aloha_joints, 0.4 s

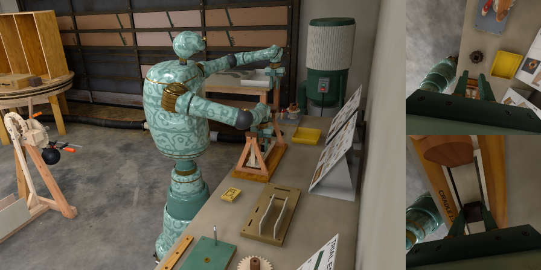R joints 78 7 -98 83 103 -94 34, 428 22 83, 1 0 -100, 96 -28 1, 35. L joints 95 60 -79 83 134 -127 -38, 500 410 305, 0 0 -100, 96 -28 0, 24. Torso joints 406. Base. Camera 437 -1552 872, -19 89 -41, 98 17 -7
[1.661, 1.039, -1.380, 1.455, 2.341, -2.220, -0.655, 0.22, 1.360, 0.114, -1.709, 1.451, 1.795, -1.645, 0.588, 0.31, 0.406, 0.000, 0.000, 0.000]

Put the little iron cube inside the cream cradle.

[1.661, 1.039, -1.380, 1.455, 2.341, -2.220, -0.655, 0.22, 1.360, 0.114, -1.711, 1.451, 1.794, -1.644, 0.598, 0.44, 0.406, 0.000, 0.000, 0.000]
